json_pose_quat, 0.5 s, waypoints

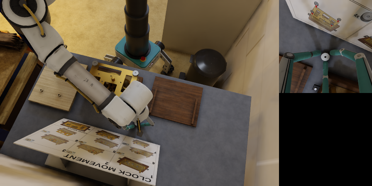R 427 -546 -3, 0 -1 -100, -96 -26 0, 29, tips 0 -21 199, 18 10 199, -18 10 199. Base. Camera 573 -717 872, -23 30 -93, 79 61 0
{"arm": {"position": [0.427, -0.546, -0.003], "rotation": [0.003, 0.795, -0.607, 0.003], "gripper": 0.029, "thumb": [0.000, -0.021, 0.199], "index": [0.018, 0.010, 0.199], "middle": [-0.018, 0.010, 0.199]}, "base": [0.000, 0.000, 0.000]}

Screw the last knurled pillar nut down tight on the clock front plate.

{"arm": {"position": [0.427, -0.545, -0.006], "rotation": [0.002, 0.795, -0.607, 0.004], "gripper": 0.006, "thumb": [0.000, -0.015, 0.199], "index": [0.012, 0.007, 0.199], "middle": [-0.012, 0.007, 0.199]}}
